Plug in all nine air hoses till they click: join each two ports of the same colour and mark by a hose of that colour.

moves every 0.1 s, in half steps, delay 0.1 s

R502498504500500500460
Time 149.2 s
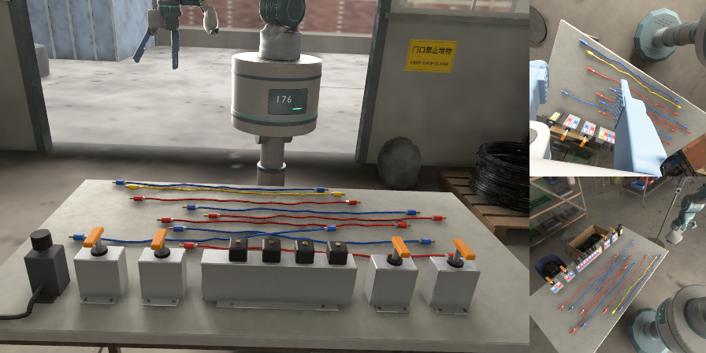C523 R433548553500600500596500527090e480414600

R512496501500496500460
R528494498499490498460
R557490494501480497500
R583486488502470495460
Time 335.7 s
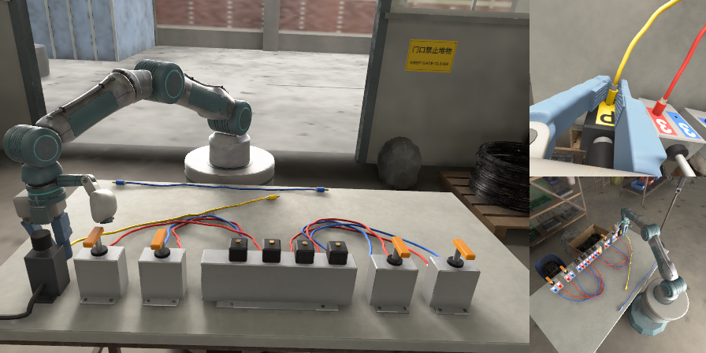C523 R397631431507600500600493501013e432551516

R503498477496500502500
R502498475
hold
hold
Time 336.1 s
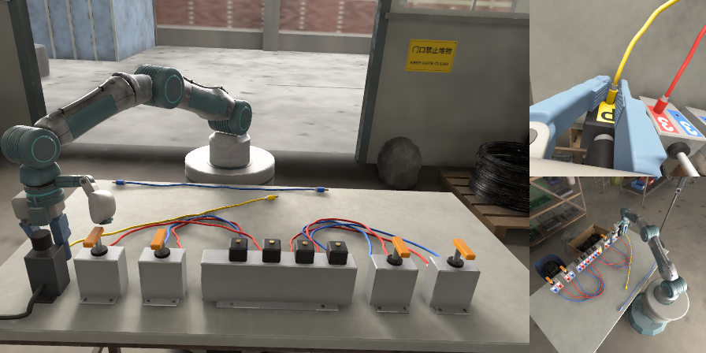C523 R397631431507600501600493501013e432554514

R501498488496500500500
R502498499500500500500
R501498502
R503498501500500500510
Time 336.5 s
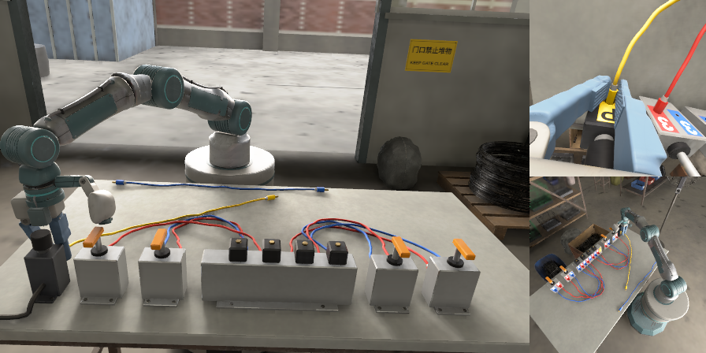C523 R397631431508600501600492501013e432552515

R503498501498500501503
R503496501
R501478506500496500500
R502458514501488497500
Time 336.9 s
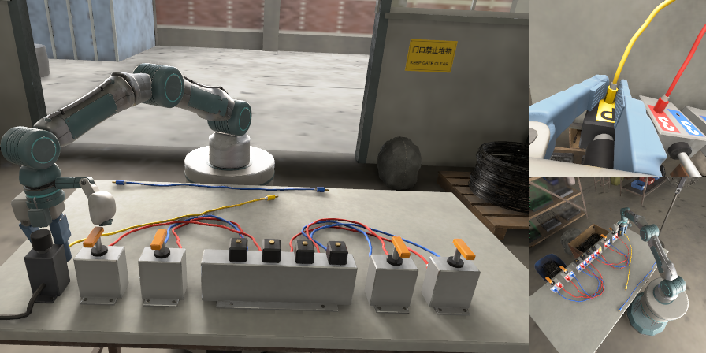C523 R397631430507600501600493501016e433551515

R519444531499476498500
R542444549498466496506
R569462563500460496500
R581486571503460497500
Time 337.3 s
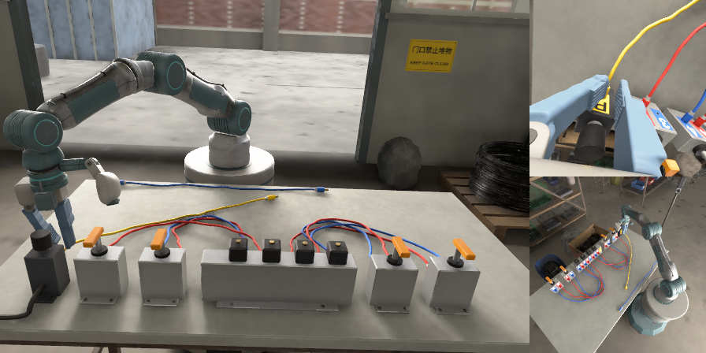C523 R402622437509600502598491519020e437537522

R590500575503458497500
R591500577503458497500
R589498578502458495500
R588500576505460496500
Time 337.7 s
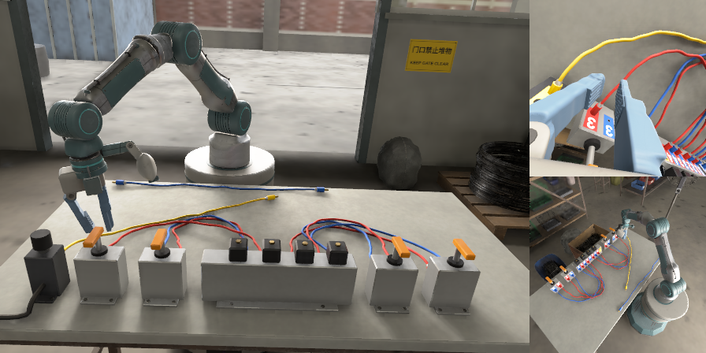C523 R419622452510599506588488546022e446521532

R590500575505460496500
R590500575505460496500
R590498575503458497500
R588498576505458496500
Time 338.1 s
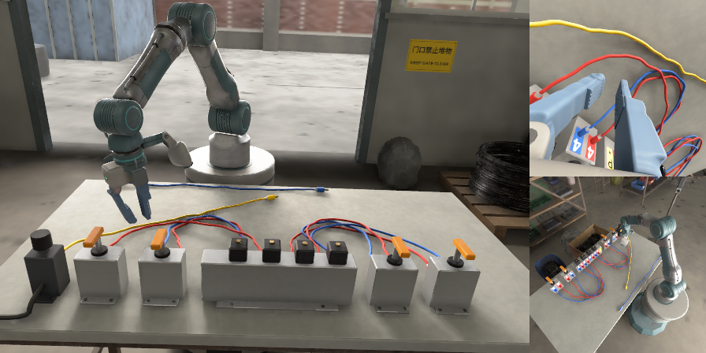C523 R437622467510599511571485569022e456511541

R588500576505458496500
R588500576505460496500
R590500575505460496500
R590498575505460497500
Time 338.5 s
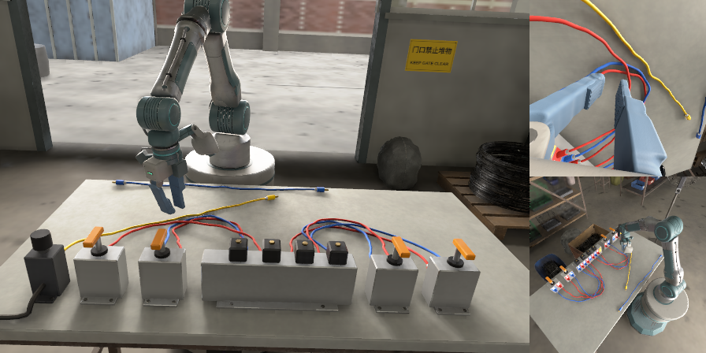C523 R454623482508598515548482586022e464504551

R587500574505458497500
R587500574505458497500
R585500575505460497500
R586500577505460497500
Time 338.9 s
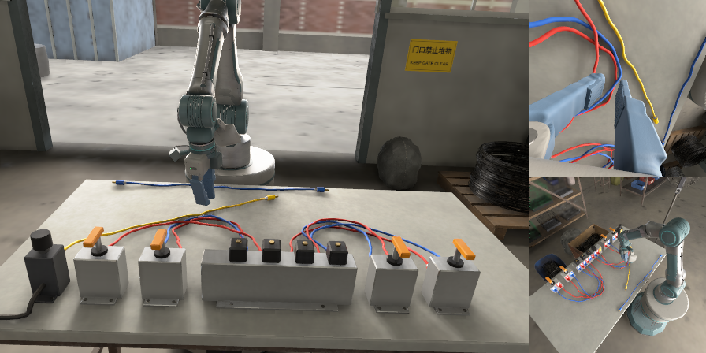C523 R471623497504598520521479595022e472500559

R585500575505460497500
R587502574505458497500
R586508573506458499500
R584514573504460500500
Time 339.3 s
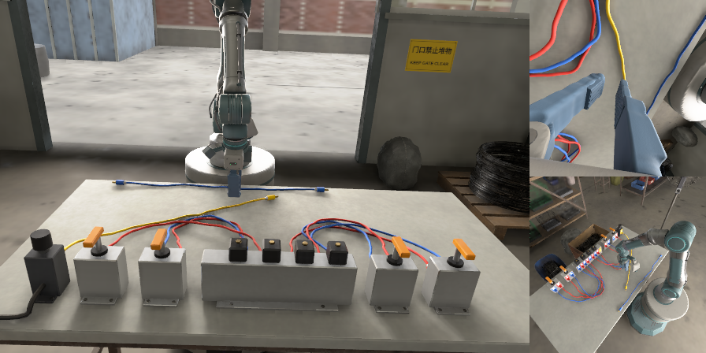C523 R488624512498597524493476597022e479497567

R582524572504460500500
R576528571504462498500
R561528556505470497500
R542520538504480498500
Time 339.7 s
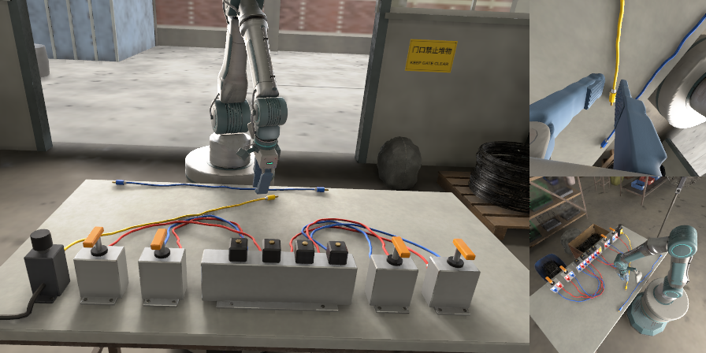C523 R504629527490596525467473591022e486497570

R520510519502490499500
hold
hold
hold
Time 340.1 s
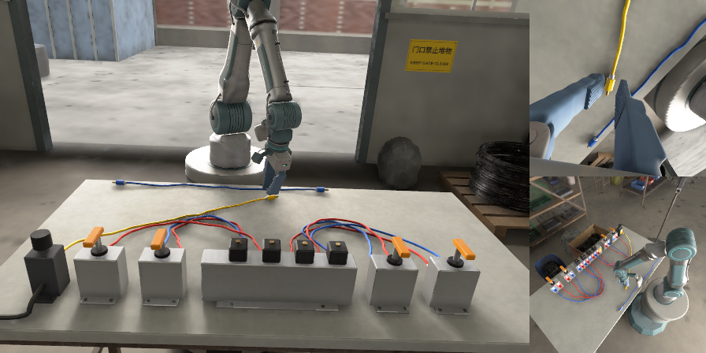C523 R508631530488596525461472588022e487497570

R500498500
hold
R498498501
R497498499
hold
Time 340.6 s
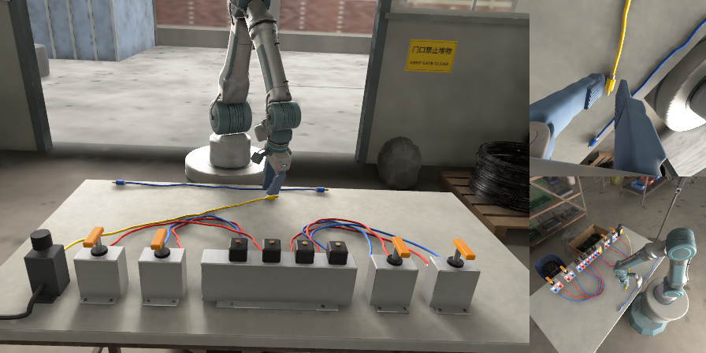C523 R508631530489596525461472588022e487497569

hold
hold
R498512505500496500500
R496526506500492500500
R493536510500492500500
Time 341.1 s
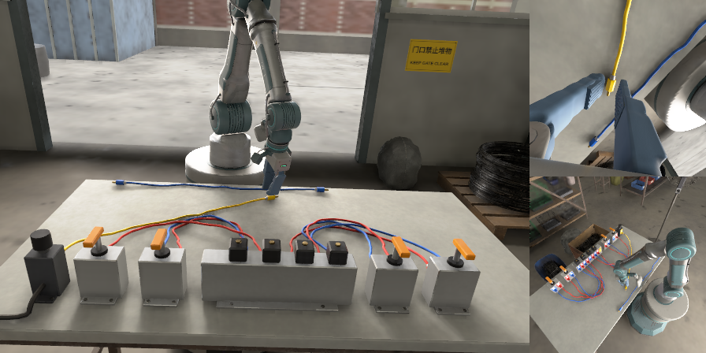C523 R508633530488596525460472587022e488498567

R495534509500494500500
R493532510500496500500
R495526509
R496514506
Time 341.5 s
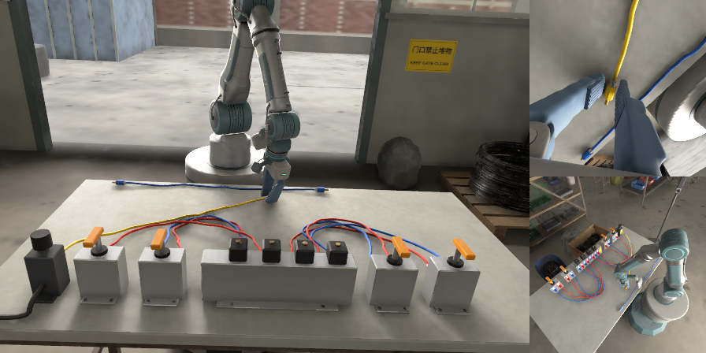C523 R507640531487596525456472585022e491500563

R496506506500500500496
hold
hold
hold
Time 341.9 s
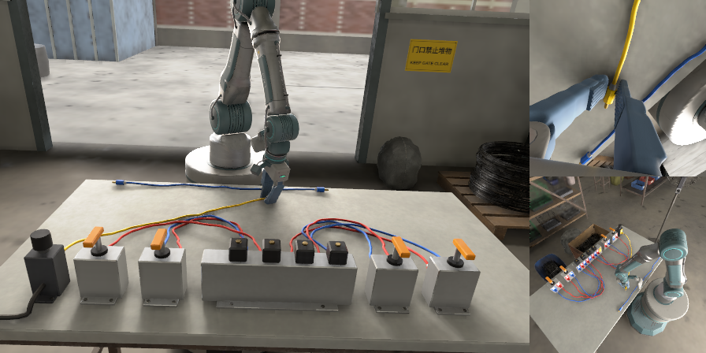C523 R507641532488596524456473586017e491500563

R499502503500500500492
R499502503500500500492
R500502504500500500493
R500502504500500500493
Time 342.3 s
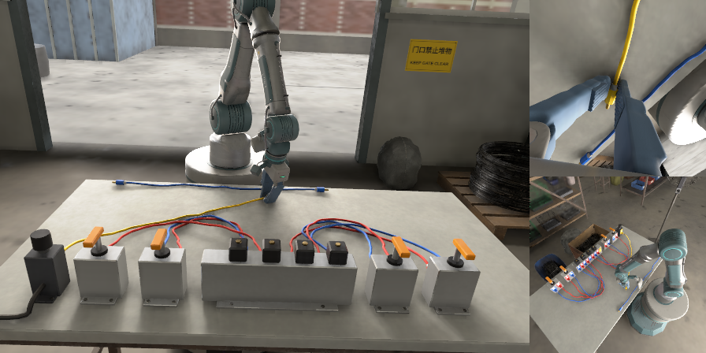C523 R507641532488596524456473586013e491500563

R500502504500500500493
hold
hold
hold
hold
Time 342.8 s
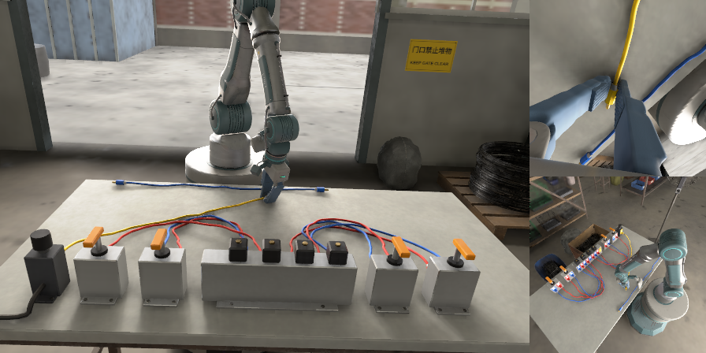C523 R507641532488596524456473586013e491500563

R500486504500506500500
R499466503500514500500
R497440495497524499500
R495426485495534498500
R490438469495540498500
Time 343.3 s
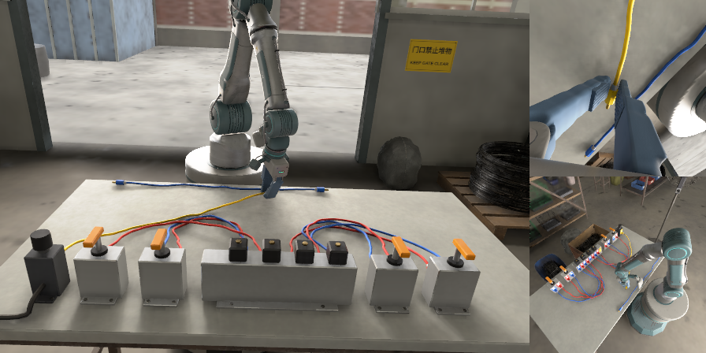C523 R507633531491596525466474590013e486497571

R486460456495540498500
R482482442496540500500
R482490436494540501500
R481494434494540501500
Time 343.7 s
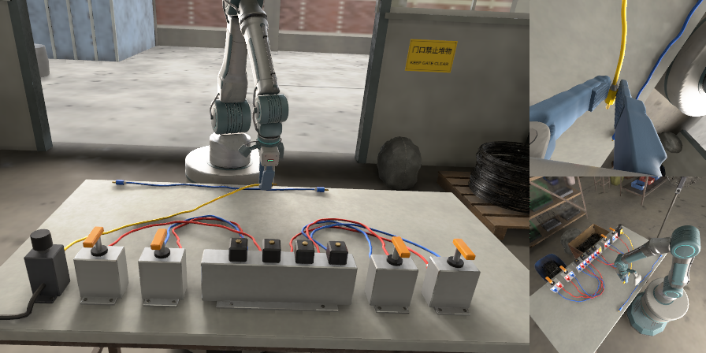C523 R504626521498597523493477597013e482497570

R478496433494540501500
R478496433494540501500
R478496433492540502500
R481494434492540502500
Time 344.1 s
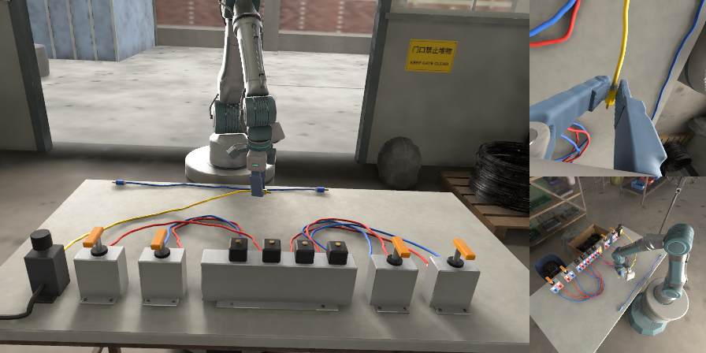C523 R500626508504598519520480596013e481499563

R479496435493540503500
R478496433495540503500
R478496433495540503500
R478494433493540503500
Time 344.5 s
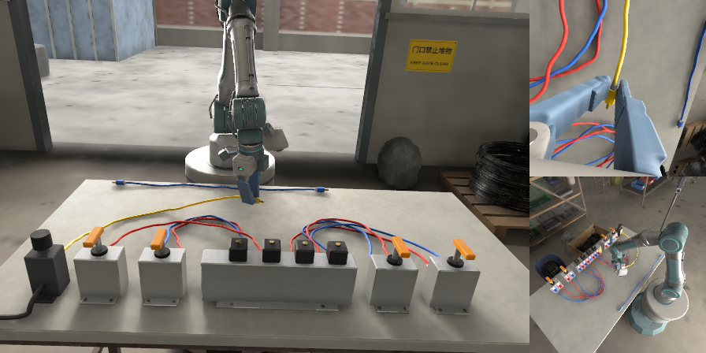C523 R496625494507599514547484587013e479501557

R479494435493540503500
R478494433494540505500
R478496433495540504500
R480496432495540504500
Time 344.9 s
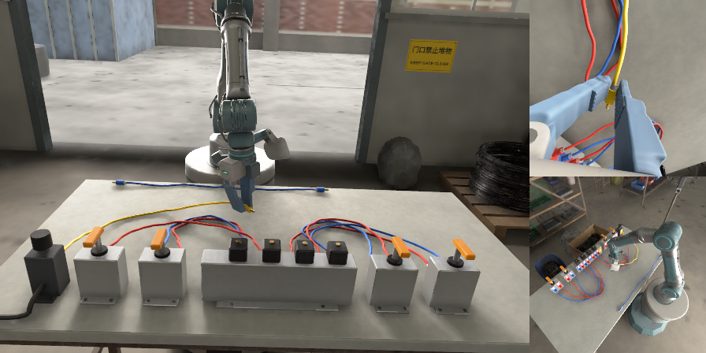C523 R492624480507599508570489571013e478504550

R478496433495540504500
R478494433495540504500
R479494435495540504500
R477494436496540506500
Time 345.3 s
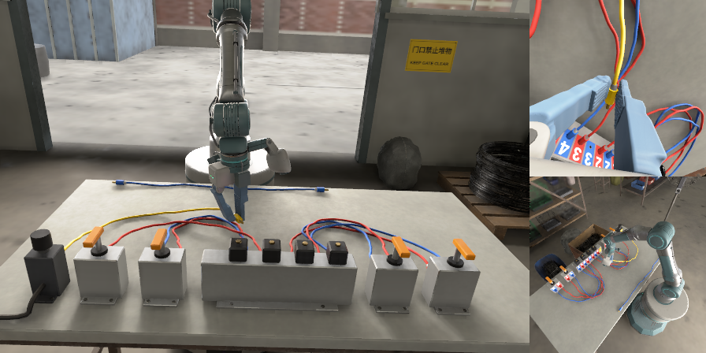C523 R488624466507600504587492548013e477509543

R477496436496540506500
R478498433496540506500
R479502435496538506500
R484516441498534505500
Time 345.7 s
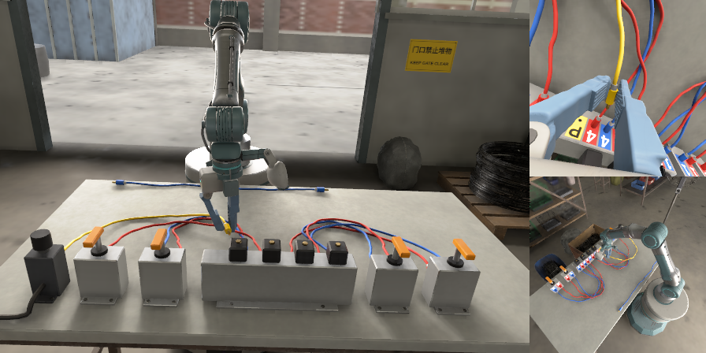C523 R484624453503600501597497522013e476515534

R490530450497530503500
R495538460499522503500
R496534473499516503500
R499520487
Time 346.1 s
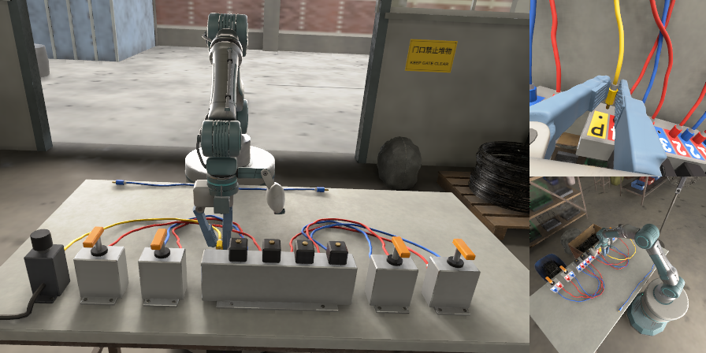C523 R482630443501600501600499503013e476522526

R501506497498504501500
hold
hold
hold
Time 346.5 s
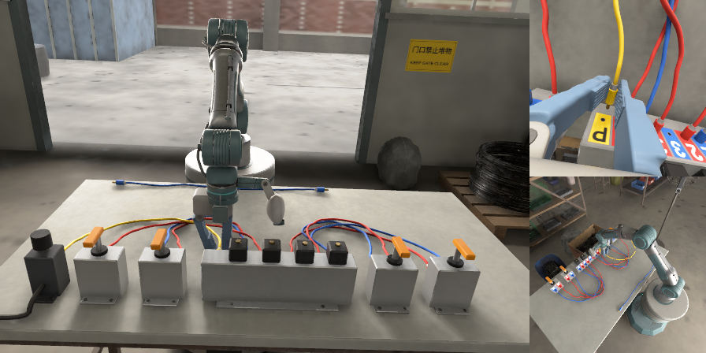C523 R482632441500600500600500501013e477523526

hold
hold
R499496503
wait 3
R498496492
R497496479
R496496473
R497496475
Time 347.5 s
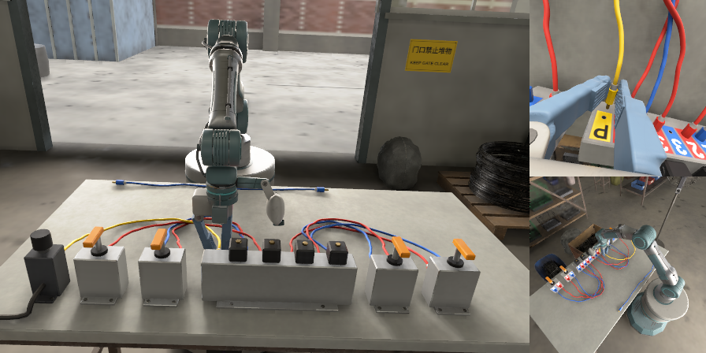C523 R482632439500600500600500501013e476525523

R499494478
R500496480498500501500
R500498480
R501498482497500499500
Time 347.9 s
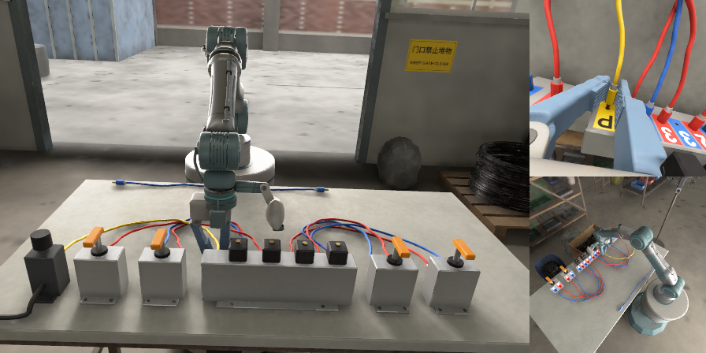C523 R481632434500600500600500501013e477528521

hold
hold
hold
R499498487
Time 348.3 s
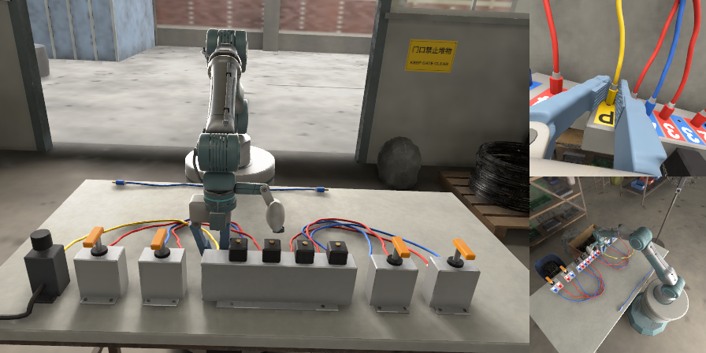C523 R482632433500600500600500500013e476529520

R500498480
R499498474496498500500
R500500471
R500500476494500501500
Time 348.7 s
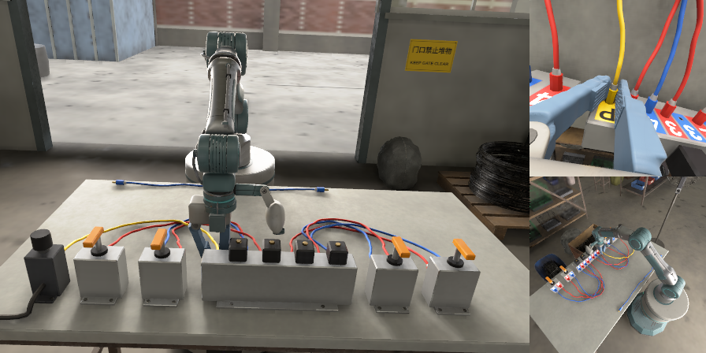C523 R482632432500600501600500501013e476531519

hold
hold
R499498489497500499500
R499498498
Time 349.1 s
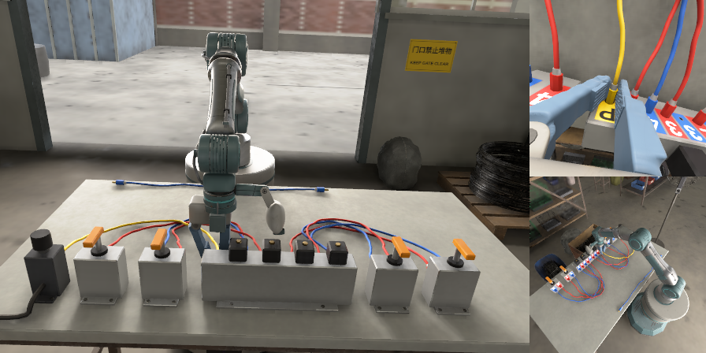C523 R482632432500600501600500500013e477531518

R498498501500500500500
R498498501500500500510
R500498500500500500503
R499496503
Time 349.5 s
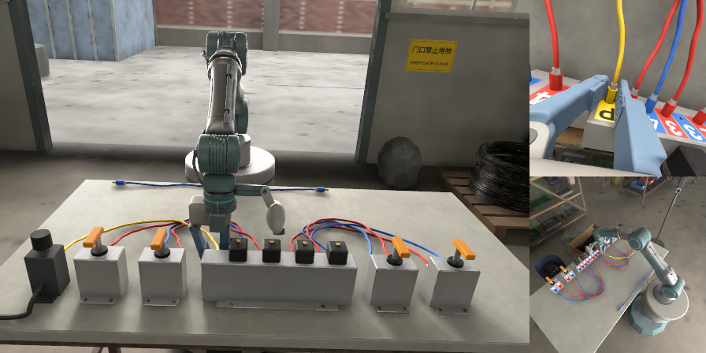C523 R482632431500600501600500501023e477530519

R499480507499504498500
R496460515499510498500
R480444538498522496500
R460444562498530496506
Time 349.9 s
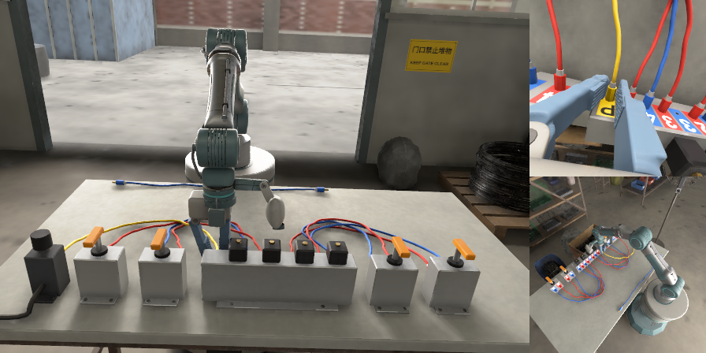C523 R481626434502600500600498494016e475526523

R442464584499534494500
R433486593499534494500
R426500598499536494500
R426500598497536495500
